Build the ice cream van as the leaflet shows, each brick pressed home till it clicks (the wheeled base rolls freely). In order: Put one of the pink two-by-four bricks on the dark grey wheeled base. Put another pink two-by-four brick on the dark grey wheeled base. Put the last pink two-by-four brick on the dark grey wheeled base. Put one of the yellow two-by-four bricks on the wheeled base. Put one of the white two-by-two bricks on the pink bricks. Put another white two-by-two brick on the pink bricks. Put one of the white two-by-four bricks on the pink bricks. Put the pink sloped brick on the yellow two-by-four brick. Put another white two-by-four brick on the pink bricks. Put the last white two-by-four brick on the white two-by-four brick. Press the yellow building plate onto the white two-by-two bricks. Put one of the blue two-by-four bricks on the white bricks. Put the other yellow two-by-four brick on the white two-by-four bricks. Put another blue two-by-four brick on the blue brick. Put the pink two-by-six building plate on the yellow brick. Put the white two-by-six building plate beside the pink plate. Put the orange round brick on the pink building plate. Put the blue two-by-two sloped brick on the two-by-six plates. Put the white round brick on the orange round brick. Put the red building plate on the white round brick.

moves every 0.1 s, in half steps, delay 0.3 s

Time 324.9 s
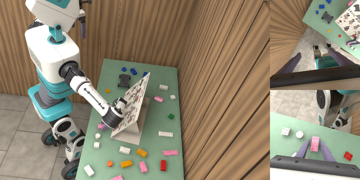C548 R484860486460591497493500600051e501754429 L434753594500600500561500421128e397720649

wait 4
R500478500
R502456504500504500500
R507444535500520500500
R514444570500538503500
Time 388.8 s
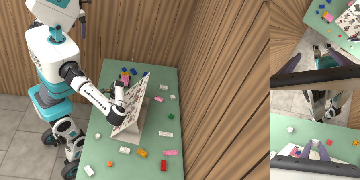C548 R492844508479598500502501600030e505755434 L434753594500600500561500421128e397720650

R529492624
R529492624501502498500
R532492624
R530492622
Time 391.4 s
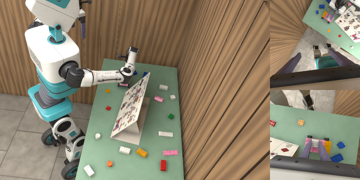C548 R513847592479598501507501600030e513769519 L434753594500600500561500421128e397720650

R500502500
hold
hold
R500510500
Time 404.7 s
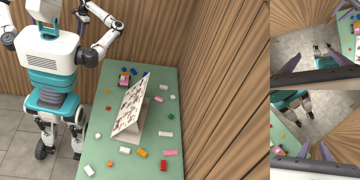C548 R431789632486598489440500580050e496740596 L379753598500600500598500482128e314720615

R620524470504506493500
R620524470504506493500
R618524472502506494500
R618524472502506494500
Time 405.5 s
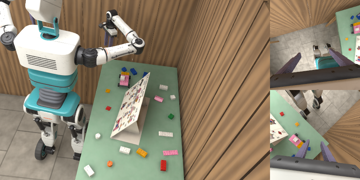C548 R484800619492600496447499585050e530746564 L379753598500600500598500482128e314720615

R620524473504506493500
R621524471502506494500
R618524472502506494500
R618524472504506493500
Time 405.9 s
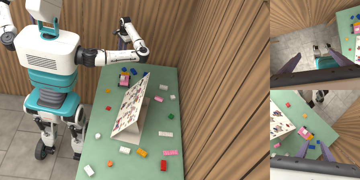C548 R511805613497600499451500587050e537748546 L379753598500600500598500482128e314720615

R618524472504506493500
R621524471504506493500
R621524471502506491500
R618524472502506491500
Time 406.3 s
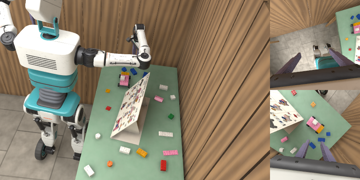C548 R537811606501600501455500589050e540748532 L379753598500600500598500482128e314720615

R617524470504506493500
R616528465504508493500
R611536458504508493500
R602546450502506491500
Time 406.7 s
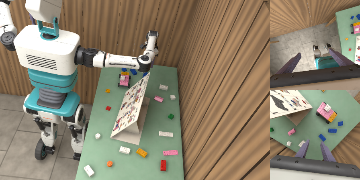C548 R564816600506600503459500591050e540748526 L379753598500600500598500482128e314720615

R593556443502506491500
R581564435504506493500
R572568427504506493500
R566572425504506493500
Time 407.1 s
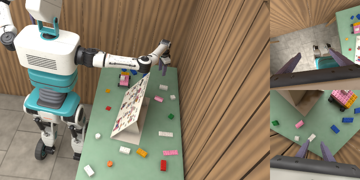C548 R588825589511599504464500593050e540749524 L379753598500600500598500482128e314720615

R562572430502506491500
R552570442501506493500
R539564454502504494500
R523552473501504496500
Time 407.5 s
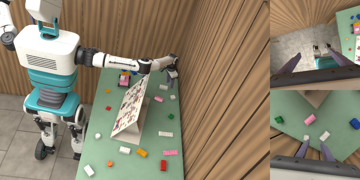C548 R604841573516599506468500595050e540750522 L379753598500600500598500482128e314720615

R510538488500502497500
R503520497
hold
R500500500
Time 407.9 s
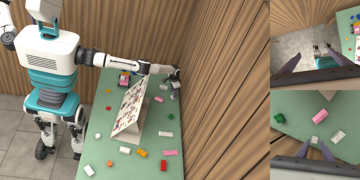C548 R611853564519598506471500596050e539756525 L379753598500600500598500482128e314720615

hold
hold
R507496501504500483500
R513492500510500467500
R507494501510500472500
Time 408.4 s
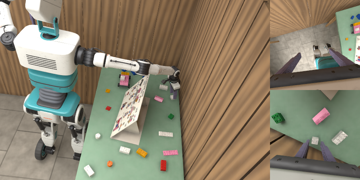C548 R612855564520598506471500596050e539757527 L379753598500600500598500482128e314719615

R502502504507500485500
R503504503502500494500
hold
R500500500
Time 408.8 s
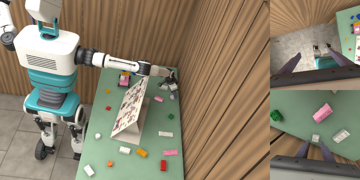C548 R614854564537592511471500596050e539751518 L379753598500600500598500482128e314719615

hold
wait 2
R498512499
R497522500
R499526502
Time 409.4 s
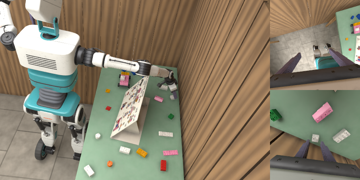C548 R614854564539591512471500596050e539751518 L379753598500600500598500482128e314719615

R503522500
R501514498
R500508500
hold
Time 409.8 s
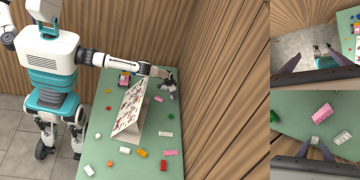C548 R614858564539591512471500596050e539753519 L379753598500600500598500482128e314719615

hold
R500500500500500500460
R500500500500500500460
R500500500500500500460
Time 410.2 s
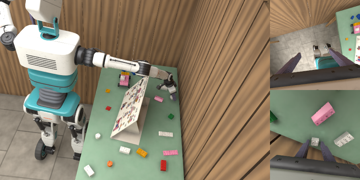C548 R614861564539591512471500596050e539754521 L379753598500600500598500482128e314719615

hold
R500500500500500500460
R500500500500500500469
hold
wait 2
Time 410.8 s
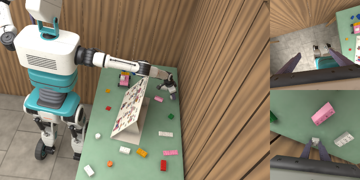C548 R614861564539591512471500596030e539754521 L379753598500600500598500482128e314719615

hold
R500478500
R500456503
R499438523500504500500
R499428551500506500500
R498434580500508500500
R494446600500510500500
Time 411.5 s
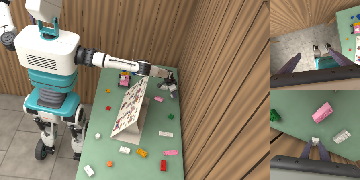C548 R614854565539591512471500596030e539751518 L379753598500600500598500482128e314719615

R483456606498510499500
R467460601500510497500
R437466578501510498500
R405476550500510500500
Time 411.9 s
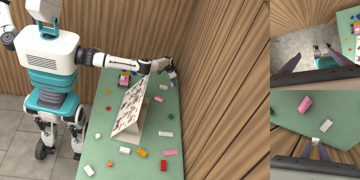C548 R612840584539592509478500598030e539752523 L379753598500600500598500482128e314719615

R388488521500510500500
R383496498502510501500
R380502487500510503500
R378504486497510503500
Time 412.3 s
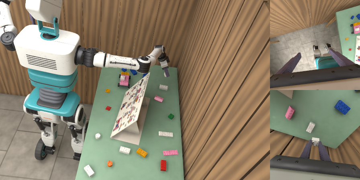C548 R596834599541591506486500599030e539753529 L379753598500600500598500482128e314719615

R378502486497510503500
R378502486500510503500
R378504483500510503500
R378504483497510503500
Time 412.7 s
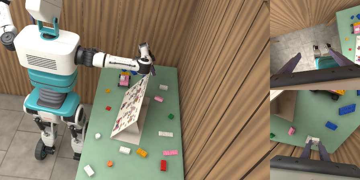C548 R570833597542591503493500600030e540751523 L379753598500600500598500482128e314719615

R378506486497510503500e500514534
R383510487499510502500e498514546
R400518488499508502500e495524546
R424528488497506503500
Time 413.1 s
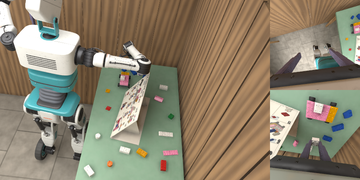C548 R543833594541591501501499600030e540752525 L379753598500600500598500482128e314719615

R457534492497504503500
R483532499
R496520499
hold
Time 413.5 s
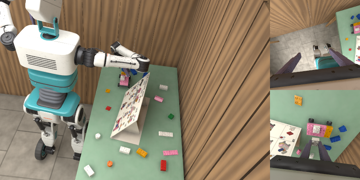C548 R523837592541591498506499600030e539757534 L379753598500600500598500482128e314720615

hold
hold
hold
hold
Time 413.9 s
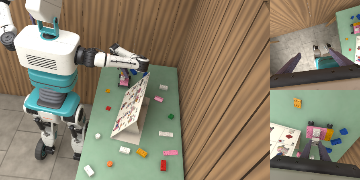C548 R522841592540591497507500600030e538759536 L379753598500600500598500482128e314720615

hold
R502504501500502500500
R503510500
R501516498500502500500
R500520500
R499520502
R497516500
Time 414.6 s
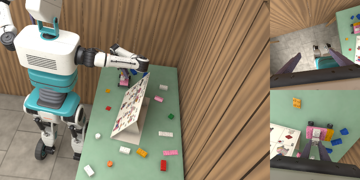C548 R523842592540592497508500600030e538759536 L379753598500600500598500482128e314720615

R497512500
R500510500
R500506500
hold
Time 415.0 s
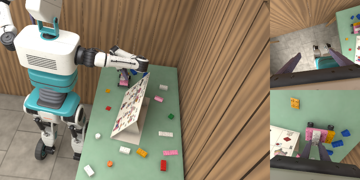C548 R522846592540591497508500600030e538761537 L379753598500600500598500482128e314720615

hold
hold
hold
R500508500
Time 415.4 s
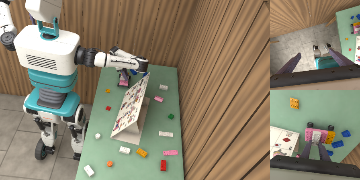C548 R522847592540591497508500600030e538761537 L379753598500600500598500482128e314720615

R500514500
R498520499
R498520499
R500520497
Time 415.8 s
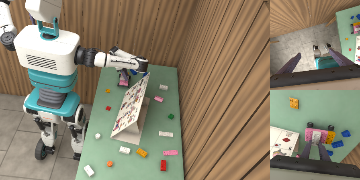C548 R523847592541591497508500600030e538761537 L379753598500600500598500482128e314720615

hold
R500512494
R500504494
hold
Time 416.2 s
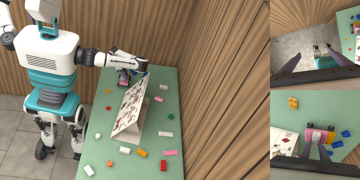C548 R523848593541591497508500600030e537762538 L379753598501600500598500482128e314720615

R500502500
hold
hold
hold
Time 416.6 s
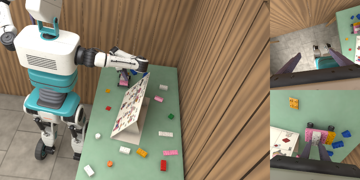C548 R523848592541591497508500600030e537762537 L379753598500600500598500482128e314720615

R498502499500500500515
R498502499500500500514
hold
R500502500
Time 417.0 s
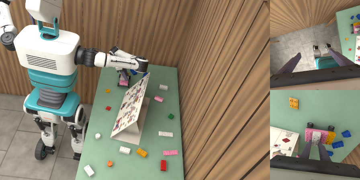C548 R523848592541591497508500600030e537762537 L379753598500600500598500482128e314720615

hold
hold
hold
hold
hold
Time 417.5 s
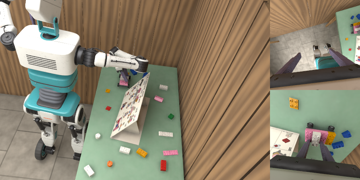C548 R522848592540591497508500600045e537762537 L379753598500600500598500482128e314720615

hold
R500480500
R506458500500504503500
R532456496502524510500
R560466491503548515500
R582486490506560521500
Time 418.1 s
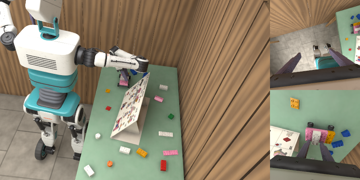C548 R523845592540592497508500600044e538761537 L379753598500600500598500482128e314720615

R591506491509562523538
R596516492512562520500
R597516493514562517500
R596514495517562514500
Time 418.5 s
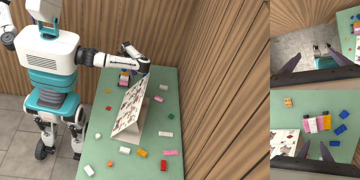C548 R537840590525596488544500590044e539755530 L379753598500600500598500482128e314720615

R598516496518562513500
R598516499519562511500
R599516500522562508500
R601518499525562505500
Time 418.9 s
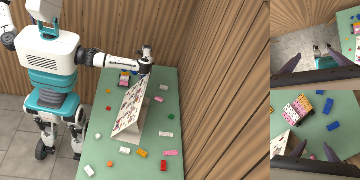C548 R558843589506599492581500559082e540753525 L379753598500600500598500482128e314720615

R601520499523560504500
R592526499521556500500
R577532502518550497500
R548534502513534498500
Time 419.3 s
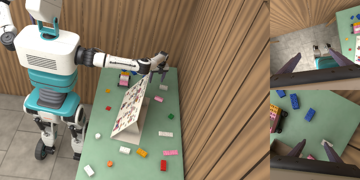C548 R581847588498600508599501514082e539754526 L379753598500600500598500482128e314720615

R523532501507520498500
R507520501503510497500
hold
hold
